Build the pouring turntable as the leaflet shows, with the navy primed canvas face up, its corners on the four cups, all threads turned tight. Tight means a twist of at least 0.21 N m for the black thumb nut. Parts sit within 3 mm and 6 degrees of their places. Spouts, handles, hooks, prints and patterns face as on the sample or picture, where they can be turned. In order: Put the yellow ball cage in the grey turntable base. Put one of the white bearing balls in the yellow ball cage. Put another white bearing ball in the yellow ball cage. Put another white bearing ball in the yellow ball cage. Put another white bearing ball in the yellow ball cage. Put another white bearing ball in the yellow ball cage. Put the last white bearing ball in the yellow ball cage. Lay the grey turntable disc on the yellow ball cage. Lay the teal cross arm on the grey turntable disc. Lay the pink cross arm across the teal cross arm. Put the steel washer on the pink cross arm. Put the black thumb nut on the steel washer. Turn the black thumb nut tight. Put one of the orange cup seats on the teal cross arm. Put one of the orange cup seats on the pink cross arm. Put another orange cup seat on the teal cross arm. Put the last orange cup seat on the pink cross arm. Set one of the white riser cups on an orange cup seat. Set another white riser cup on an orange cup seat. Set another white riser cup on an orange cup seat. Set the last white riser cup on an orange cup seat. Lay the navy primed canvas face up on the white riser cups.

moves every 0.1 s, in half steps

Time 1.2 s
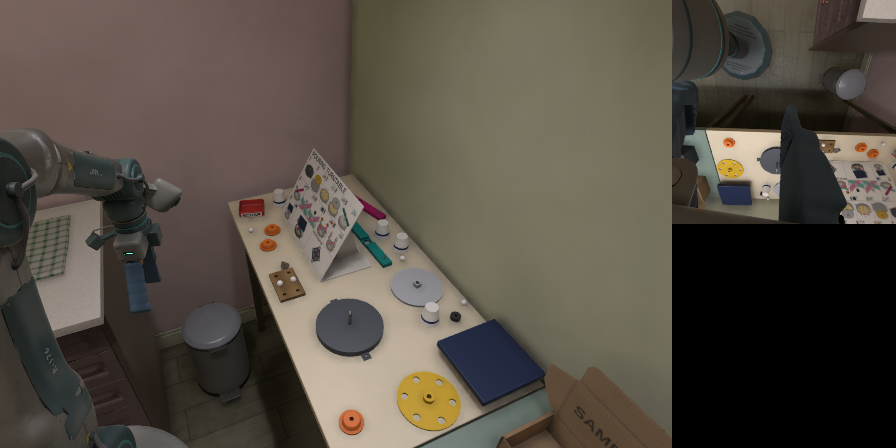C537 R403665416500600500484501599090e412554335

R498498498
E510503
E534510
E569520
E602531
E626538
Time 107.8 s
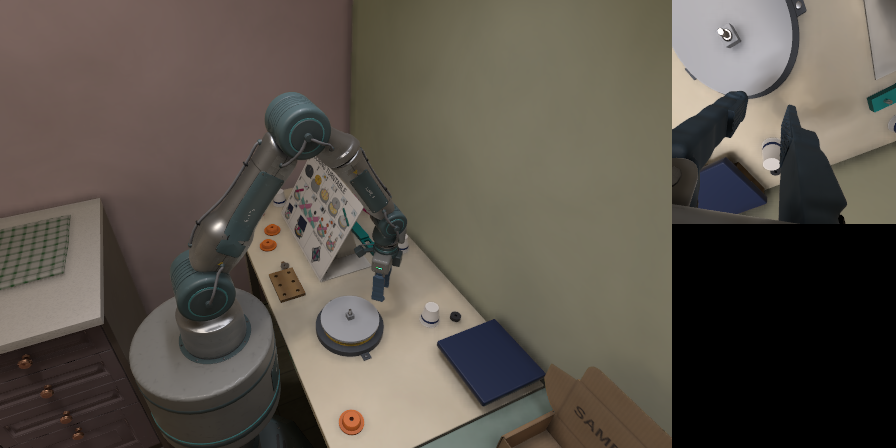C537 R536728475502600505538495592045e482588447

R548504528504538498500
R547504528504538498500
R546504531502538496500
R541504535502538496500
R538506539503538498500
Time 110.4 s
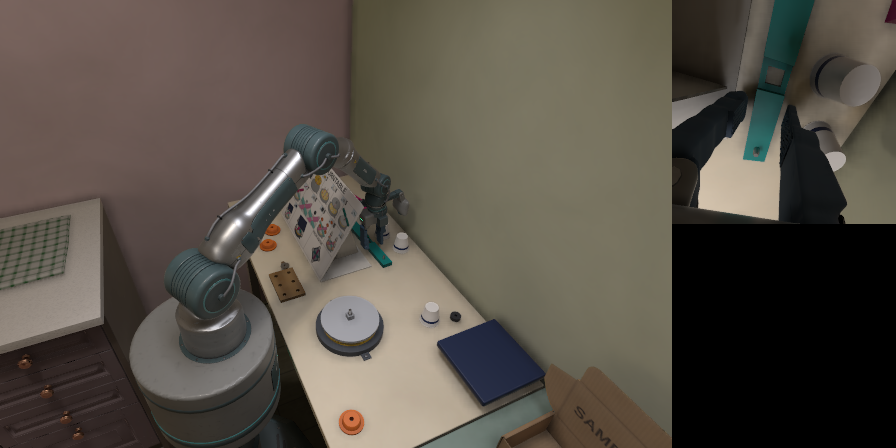C537 R539748549510599505589489544045e485623490

hold
hold
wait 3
R497508496
R497522496
R497528496
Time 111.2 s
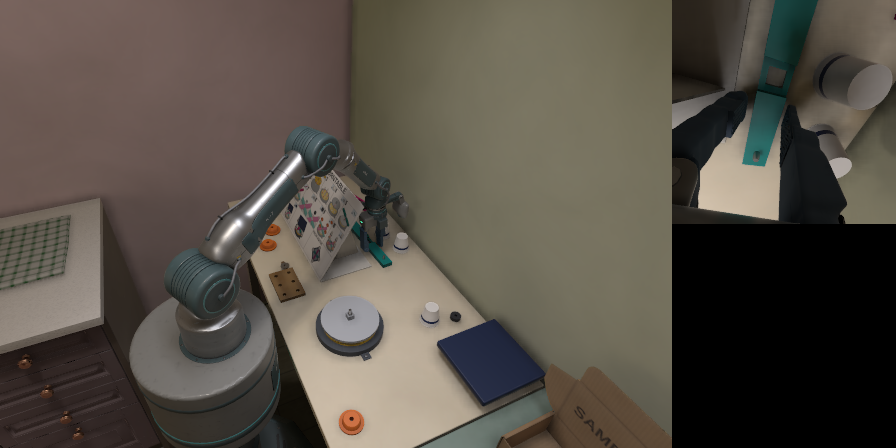C537 R539752549510599505589489544045e485625490

R498522499
R496510498
hold
hold
R499496497
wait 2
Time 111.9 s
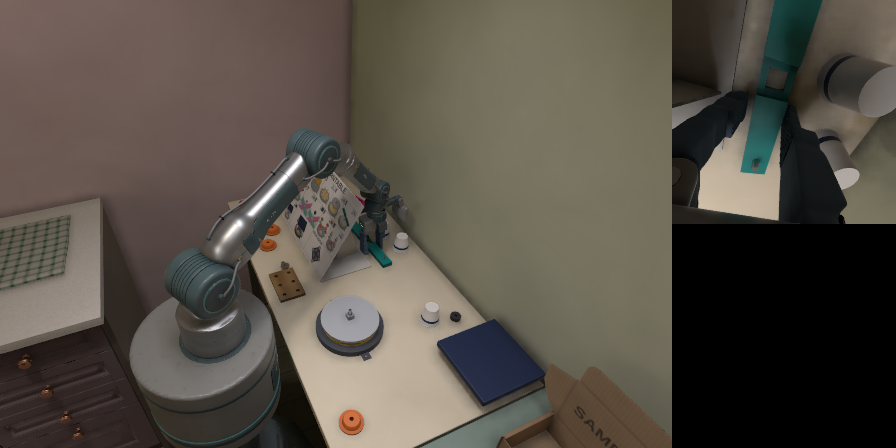C537 R539754549510599505589489544045e486627491

R499496497500500500460
R499496497500500500460
R498498499500500500460
R498498499500500500460
R496498498500500500490
R497498496500500500490
R499498497500500500490
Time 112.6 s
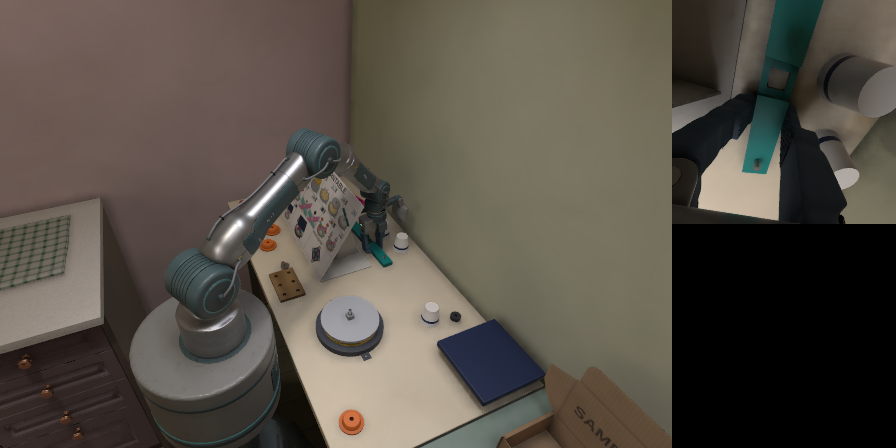C537 R539754549510599504589489544035e486627491

hold
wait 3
R500476491
R504456484
R511438474
R513440464
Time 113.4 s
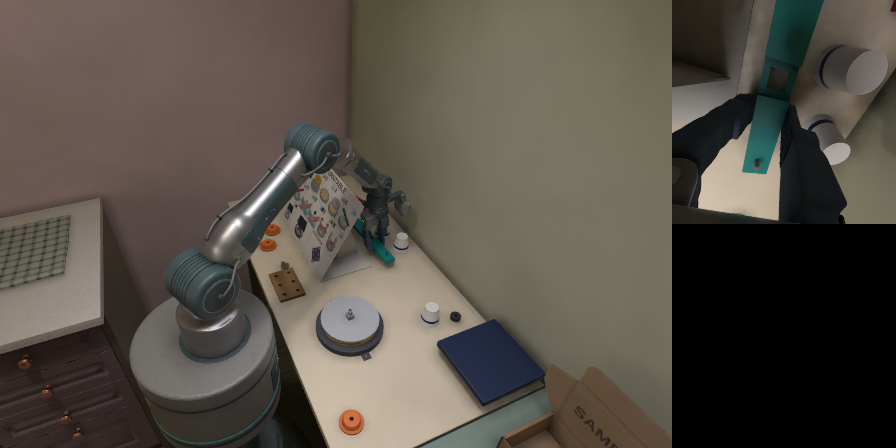C537 R541746545510599504589489544035e485621488

R521438448
R528440431
R536444415
R538450405
R543456401
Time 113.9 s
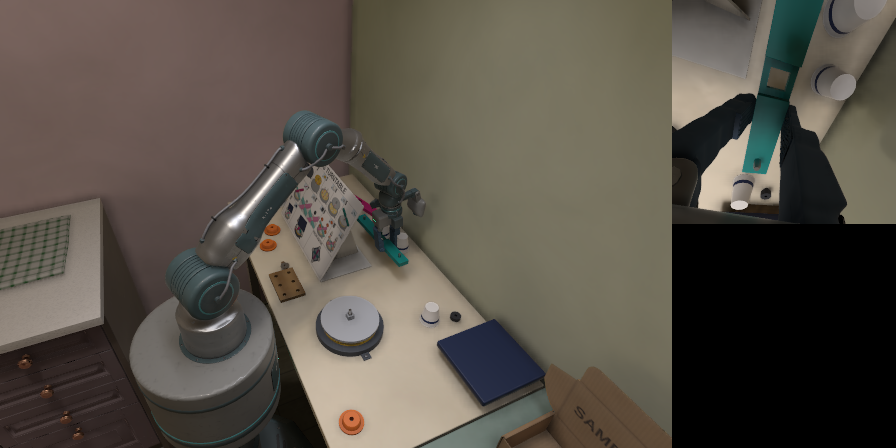C537 R549733526510599505589489544035e487609476

R545460397
R544468394
R544474394
R544482394
R546486393
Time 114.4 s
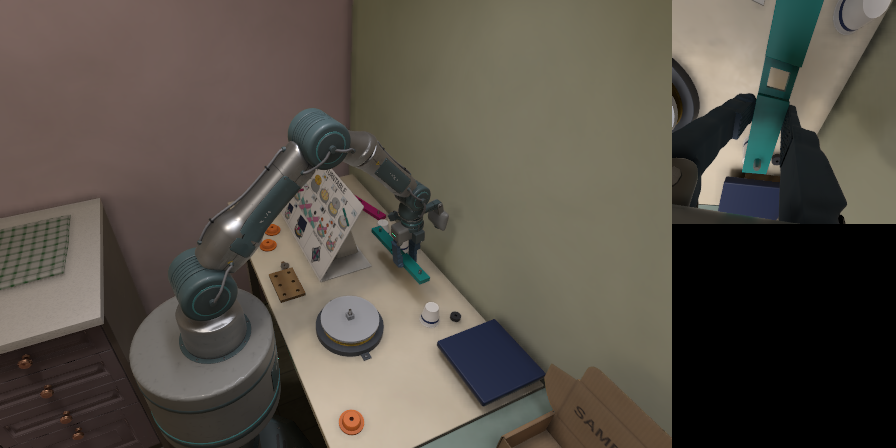C537 R559727503510599505589489544035e491602461

R546490393
R543490392
R533492389
R517492390
R477492402499502502500
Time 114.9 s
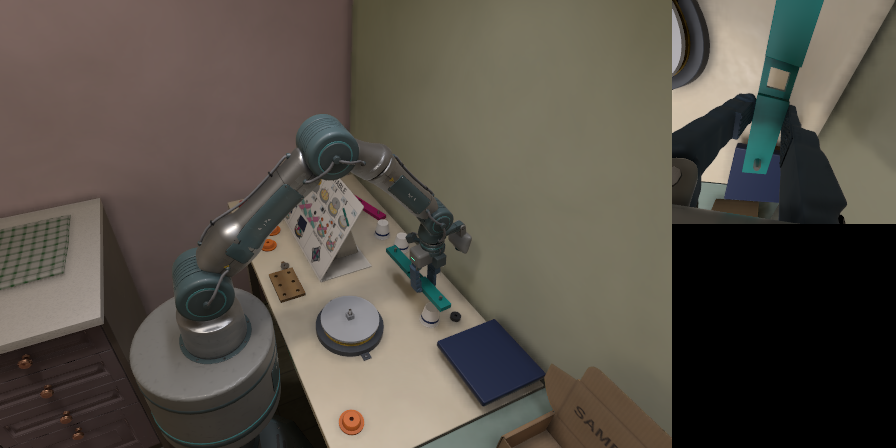C537 R569726473510599505589489544035e495599447

R436494417498504504500
R403496439496504504500
R391498454495504506500
R387500464496502509500
R388500465498502510500
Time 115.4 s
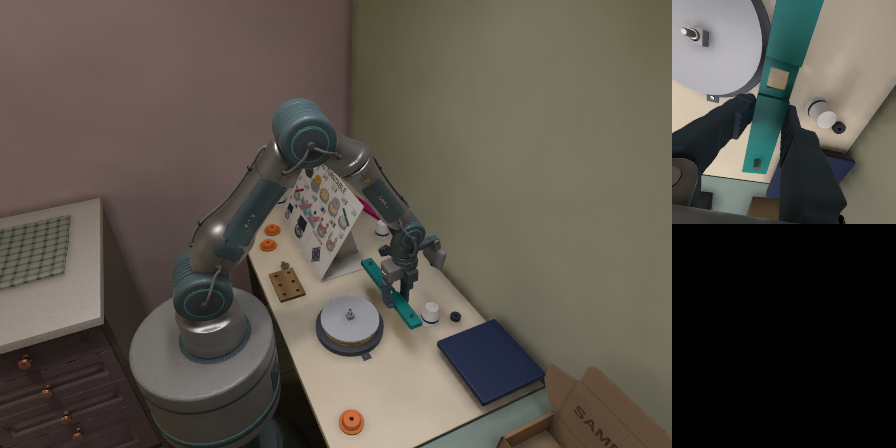C537 R544726459505600502591494542035e484588439

R387500463498504510500
R391502463497504507500
R403510467498502505500
R419518475498502505500
R448526484
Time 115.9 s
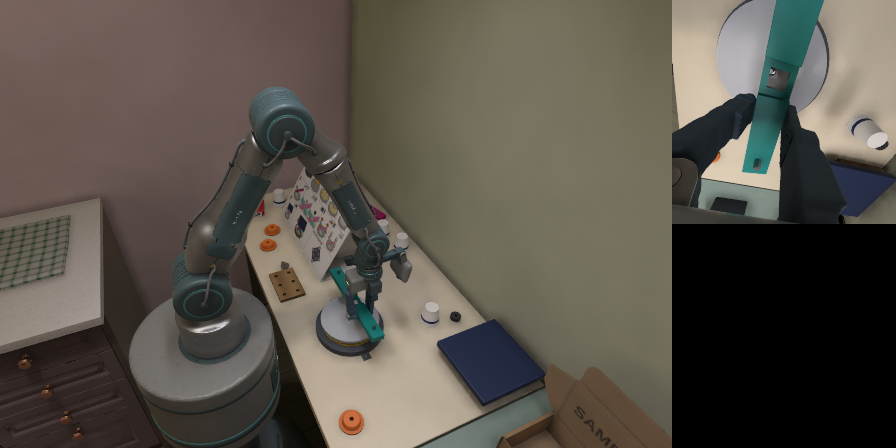C537 R520729451501600500592499540035e475582437

R473528493
R489518495
R496506498
hold
hold
R498496499
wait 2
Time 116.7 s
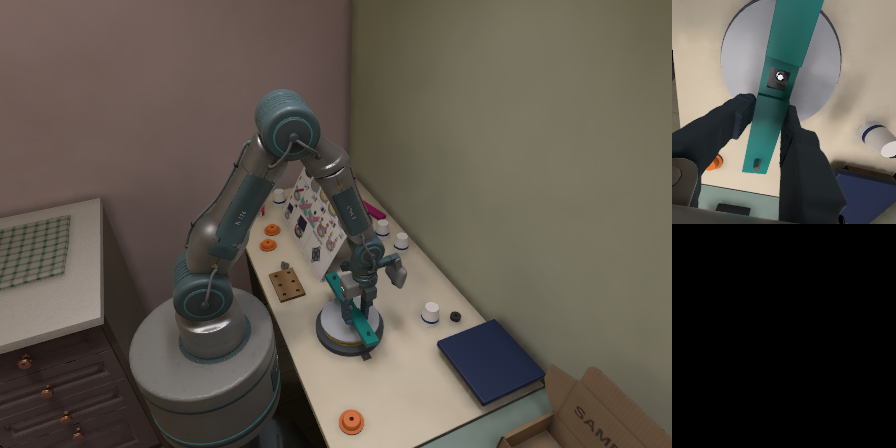C537 R519732450500600500592500540035e477583437

R500494500505500489500
R501494503509500480500
R499492502508500482500
hold
hold
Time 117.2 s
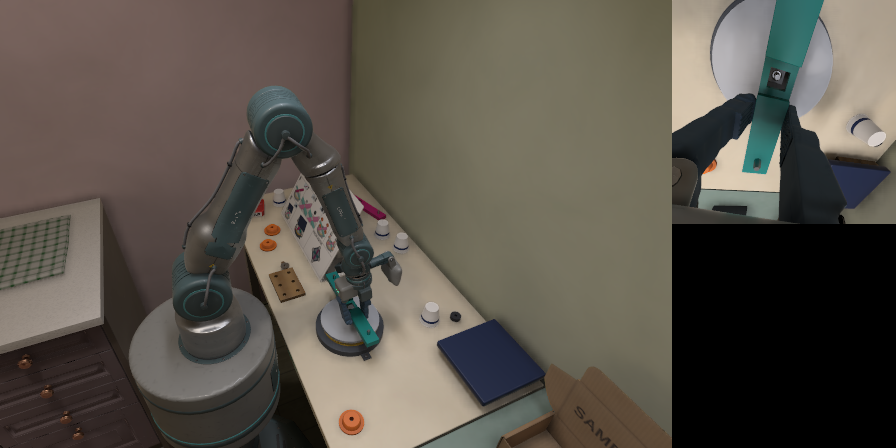C537 R519732451511599504591488539035e474581436

hold
hold
hold
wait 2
R498508499
R498518499
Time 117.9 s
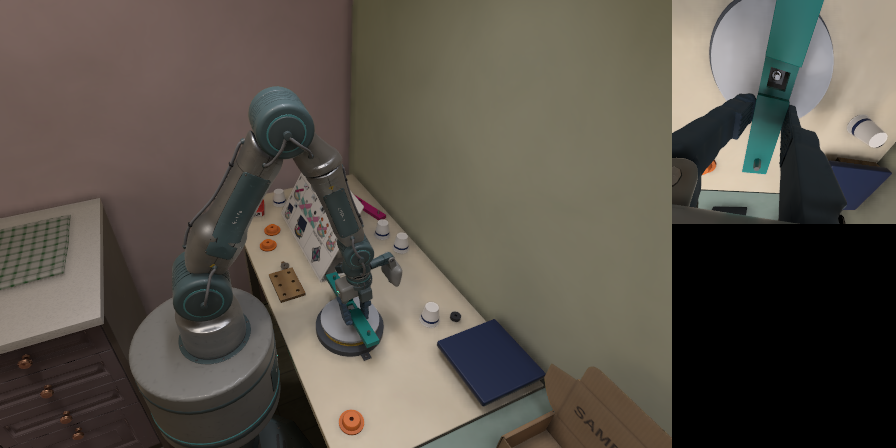C537 R519733451511599504591489539035e475581436

R498524499
R498520499
R496514498
R498508499
R498506499
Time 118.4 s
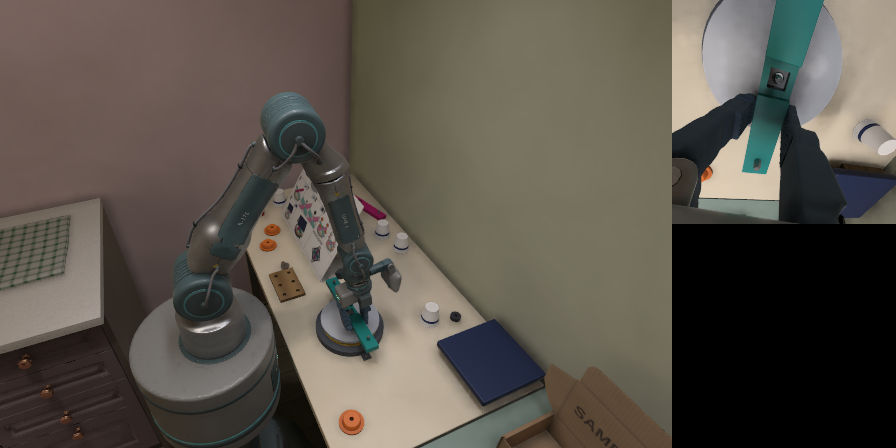C537 R519738451511599504591489539035e480584438

R498504499
hold
R498498499
hold
hold
R498506499
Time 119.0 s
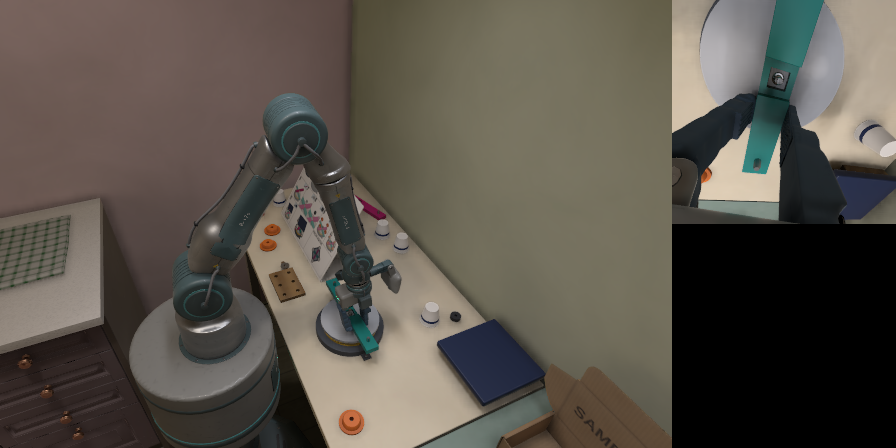C537 R519739451511599504591489539035e481585438

R497514501
R497514501
R497508501
R498502499
hold
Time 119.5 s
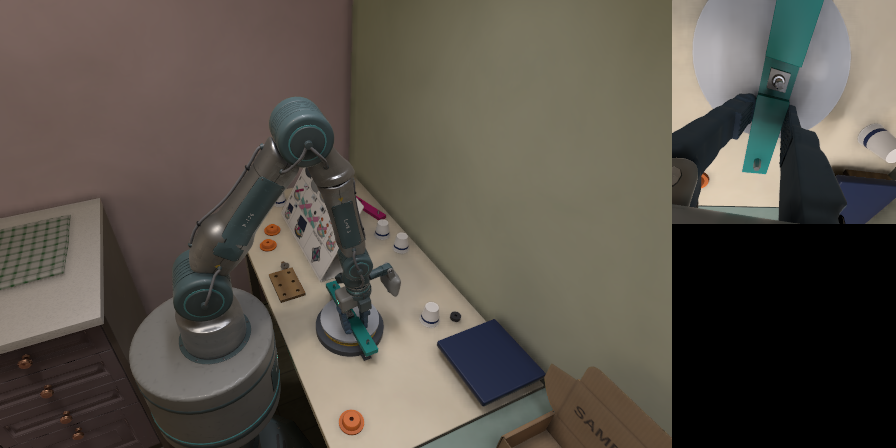C537 R519742451510599504591489539035e483587439

hold
R498498499
R498498499500500500510
R498498499500500500509
hold
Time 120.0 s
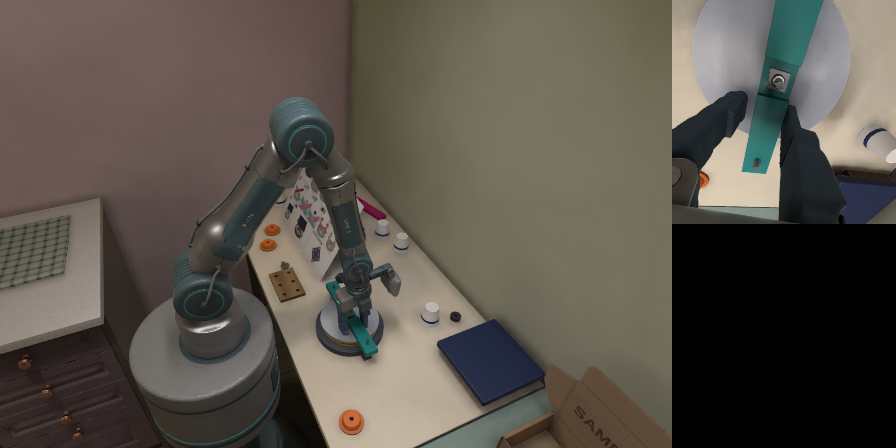C537 R519742451510599504591489539045e483587439

hold
hold
hold
R500490500
R502480501
R502468501
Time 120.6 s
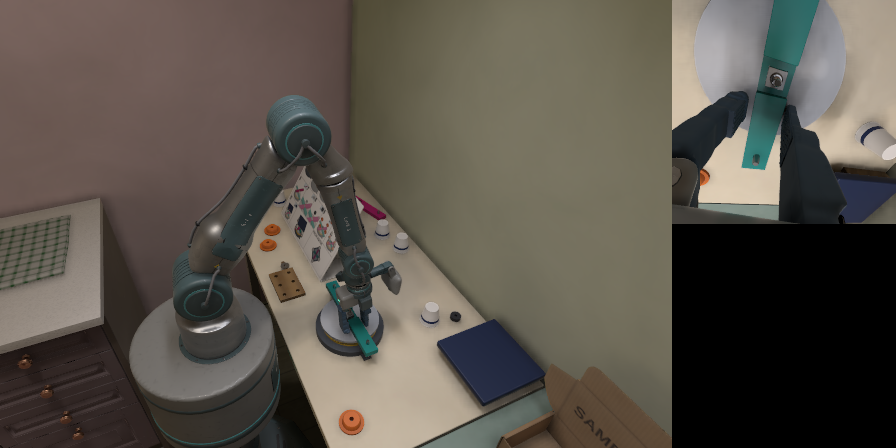C537 R519739451510599504591489539045e482586439

R499462502500498500500
R499452506500486500500
R498446514500472500500
R499444526500462500500
R499448536499460502500
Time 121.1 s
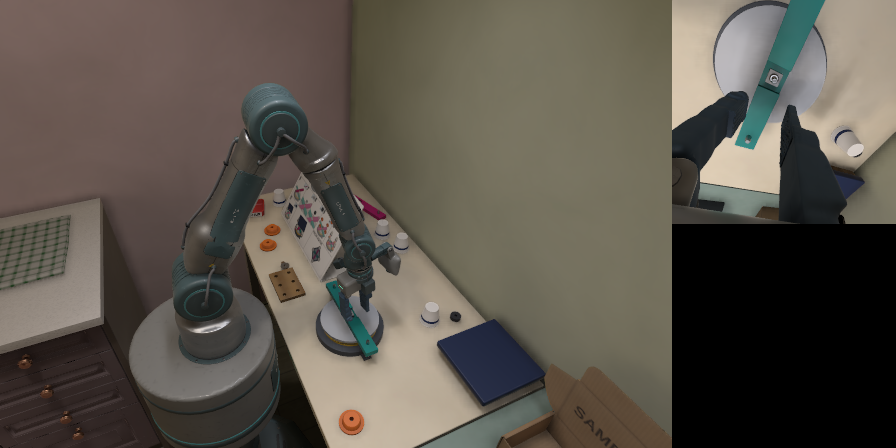C537 R519727455509599506581489557045e472580436

R499452542499462502500
R498458546499462502500
R497460550500462500500
R498462551501462501500
R498462552501462501500
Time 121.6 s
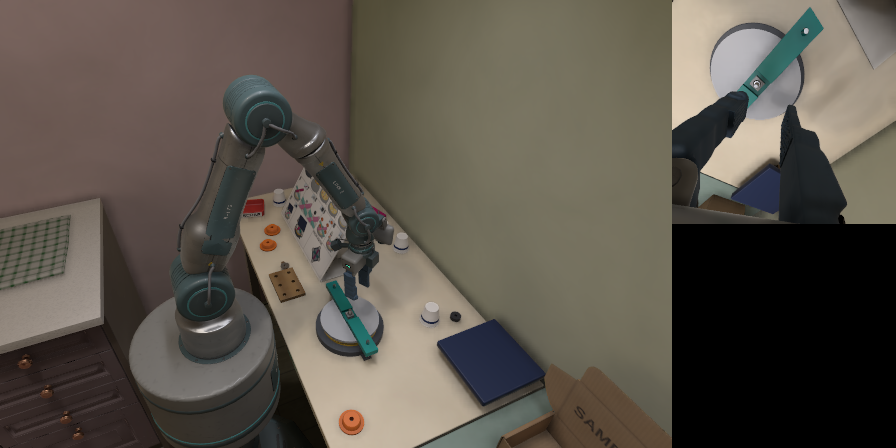C537 R519717467506600508558490581045e464577438

R499464551500462503500
R498464552500462500500
R499462551500462500500
R498462550500462500500
R499462550500462500500
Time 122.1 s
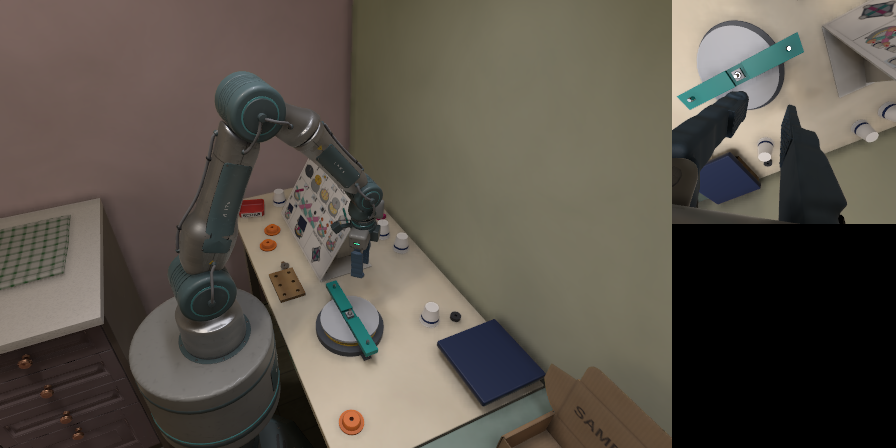C537 R520708481503600508527492596045e461576441

R498464551500462500500
R498462550500462500500
R499464551500462502500
R499462548500462502500
R498464550500462500500
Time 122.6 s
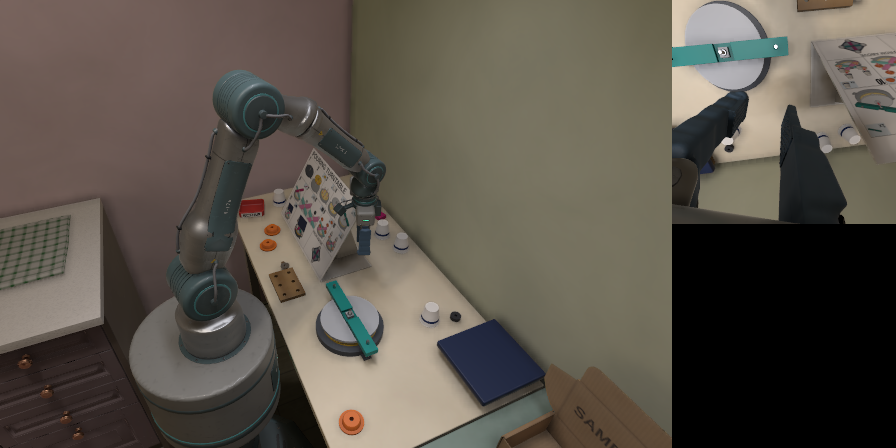C537 R520699494500600507494493600045e459576445

R497462550500462500500
R497466552500462500500
R500470553500462500500
R498484553498462500500
R497496551498462499500
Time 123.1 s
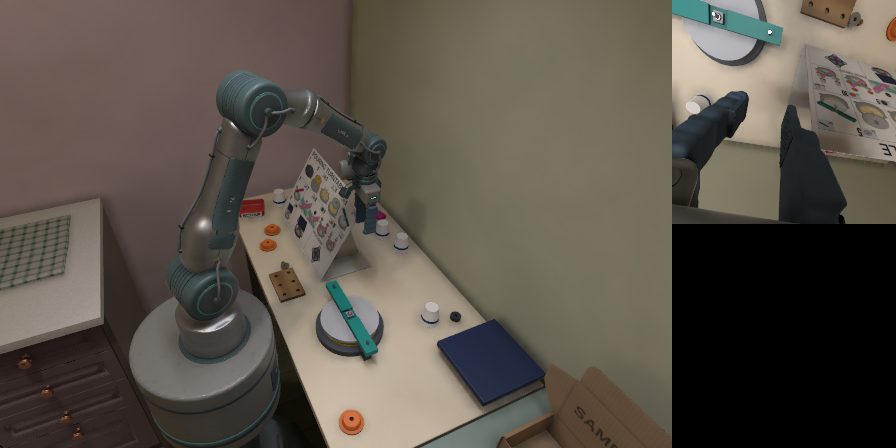C537 R520693508498600505461494592045e460578450

R496514537500468500500
R498522519502476501500
R498518504502486501500
hold
R498498499501500498500
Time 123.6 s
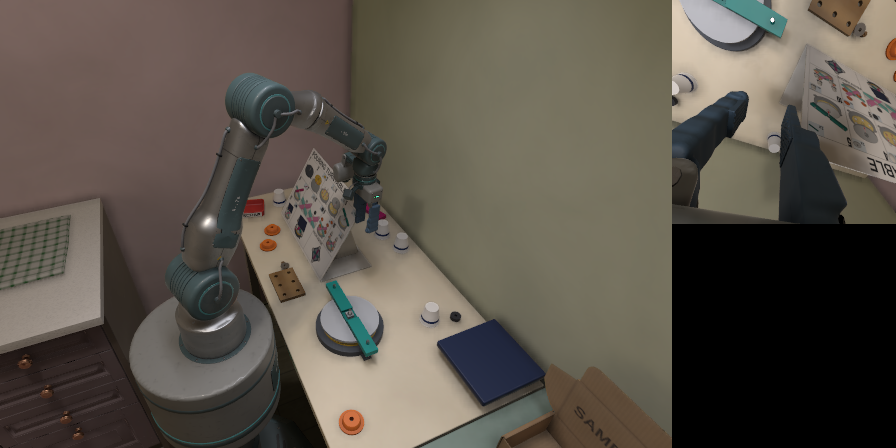C537 R519697512496600505447494585045e463581455

hold
hold
R498496496
R498490496e503494502
R498476496e503482502
R499460497e503466502
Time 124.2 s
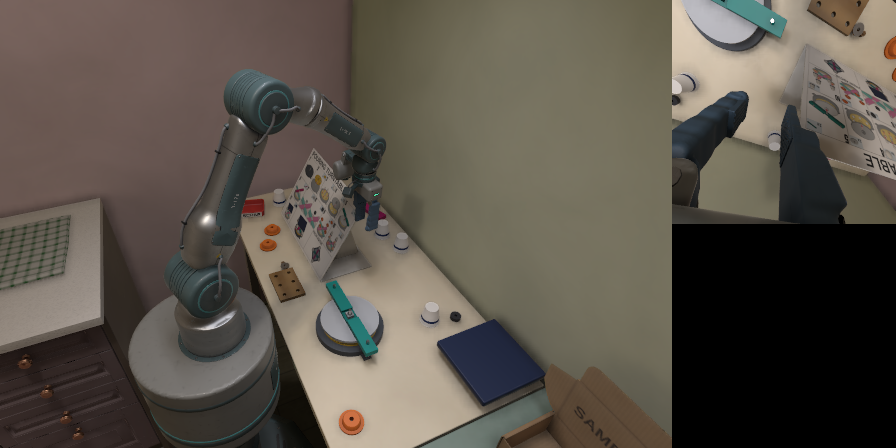C537 R519694512497600505448494585045e462579454

R499448497e502458501
R499440497e500454500
R498446499e502456501
R498450499e503456502
R497456498e505458503
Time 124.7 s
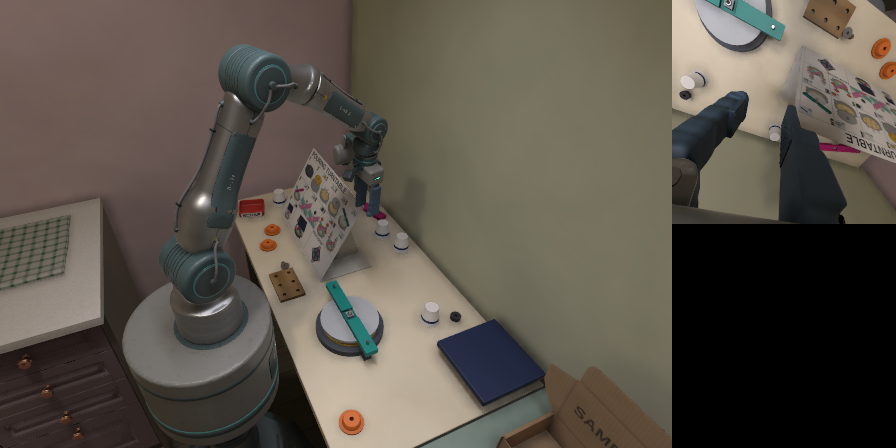C537 R520681512497600505448494585045e462567454

R498452496e503458502
R498454496e503458502
R499452497e503458502
R499456497e505460503
R498458499e505460503
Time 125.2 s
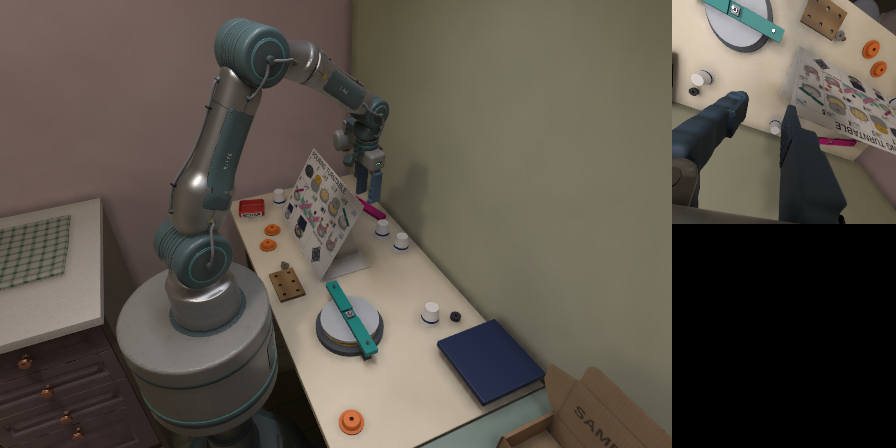C537 R520670512497600505448494585045e462556454

R497466498e507462507
R497478498e507474507
hold
hold
hold
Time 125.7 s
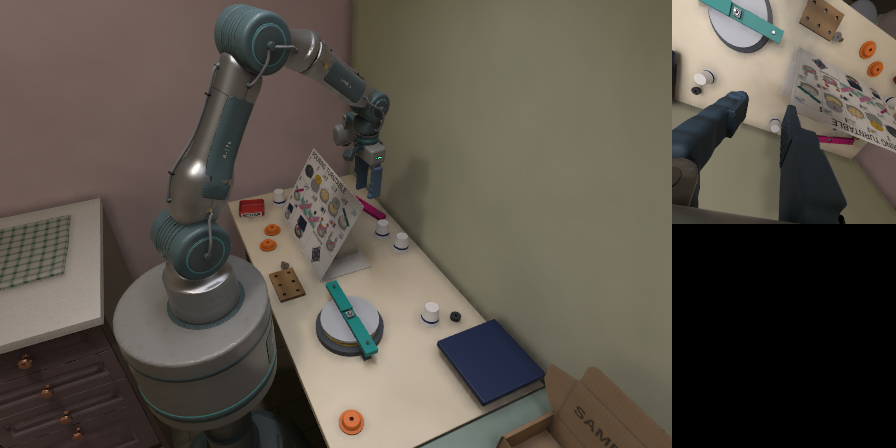C537 R519667512497600505448494585045e463550455

hold
hold
B502504500
B509515500
B517530500
B523542500
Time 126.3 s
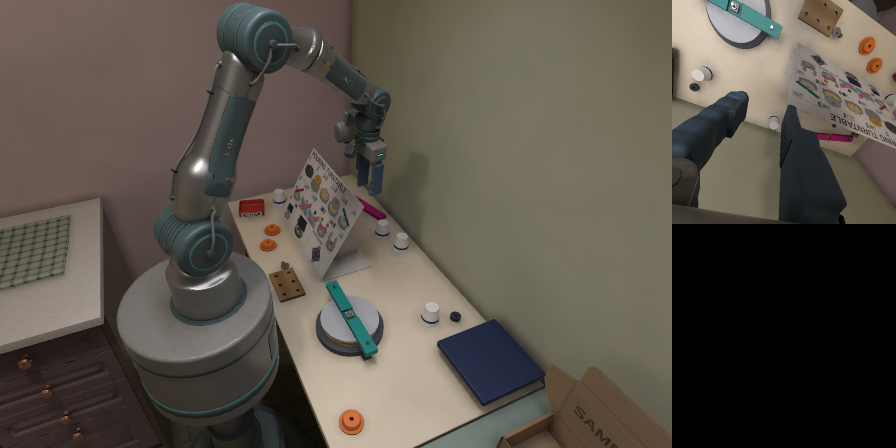C537 R522666517497600506448493585045e465550461

B526548500
B526547500
B523540500
B516528500
hold
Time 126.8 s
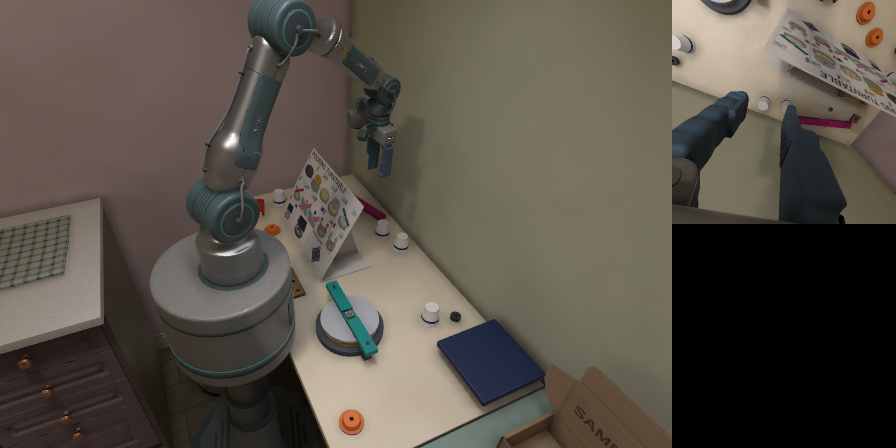C537 R530667542497600505448494585045e473550483

hold
hold
hold
hold
R501500503
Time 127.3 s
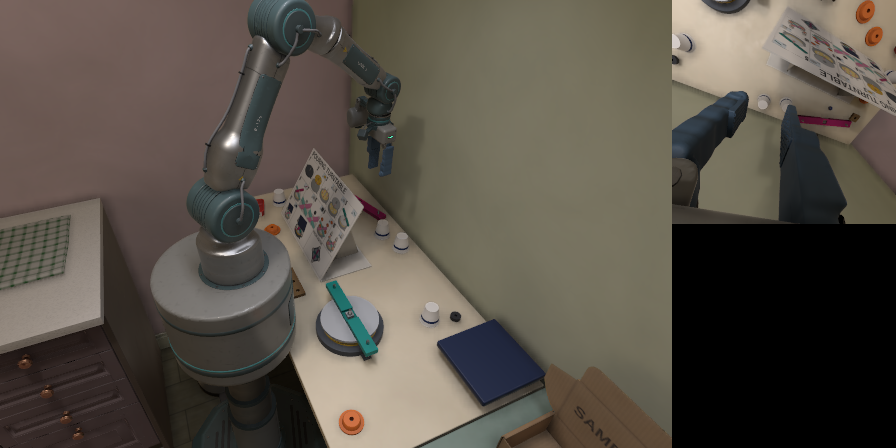C537 R530667542497600505448494585045e473550484

hold
hold
hold
hold
R503486511500490500500
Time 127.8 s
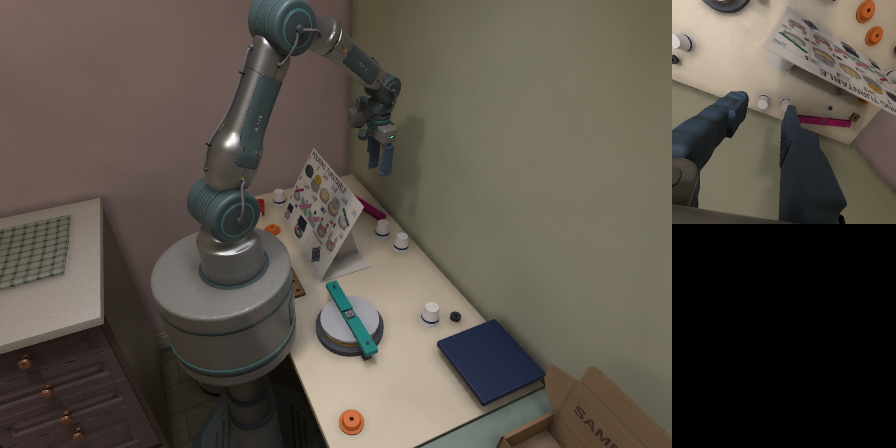C537 R530667541497600505448494585045e473550484

R510480525500478500500
R518502545498468499500
R523536558498464499500
R525558564498460499500
R526560563501460499500
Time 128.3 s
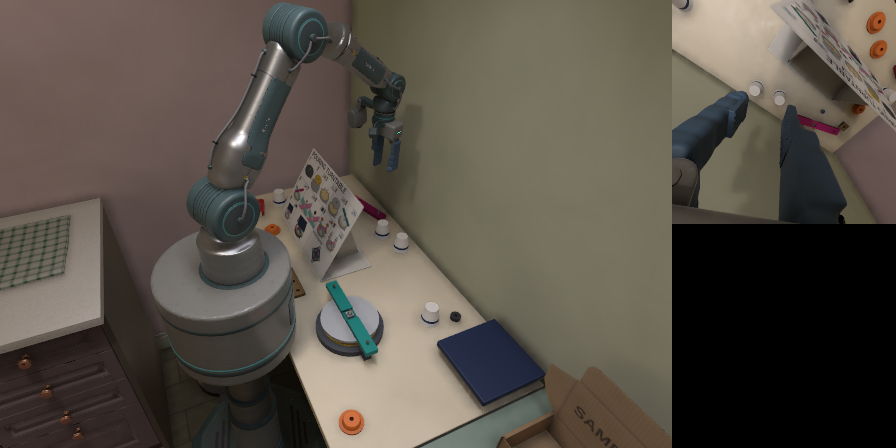C537 R535671553496600503427495568045e480558493

R521560560501460499500
R518560560502460499500
R512562562501460497500
R507564563501460497500
R500564563501462497500
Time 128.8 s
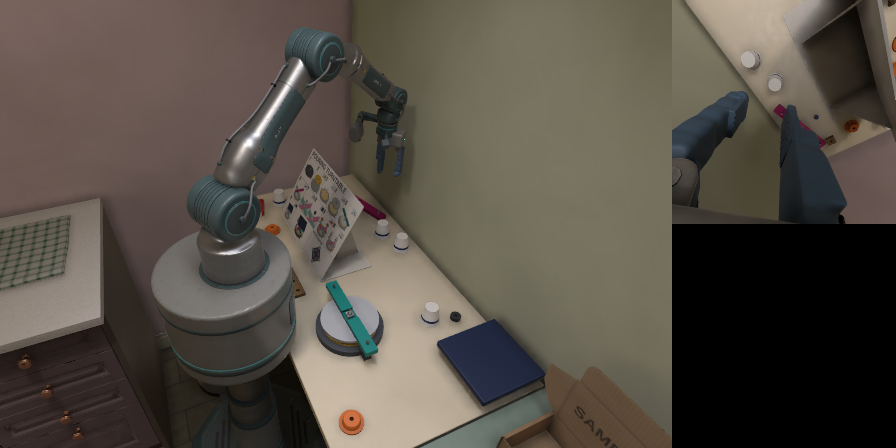C537 R540686568496600501409496541045e488573508

R495562562501462497500
R487562563501460497500
R483562562501460498500
R479560563502460498500
R475560561502460498500
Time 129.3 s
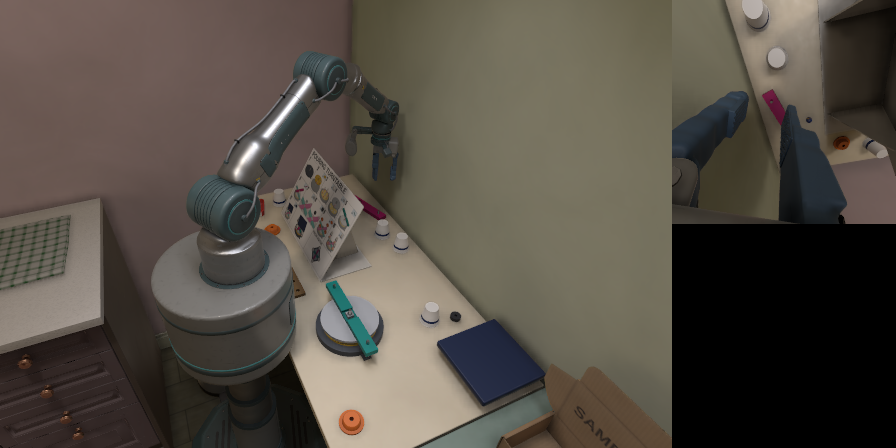C537 R537704587497600499400497504045e490590521

R474564559502460500500
R476568555502460498500
R481574546502462498500
R483578536502462498500
R488584522502460499500
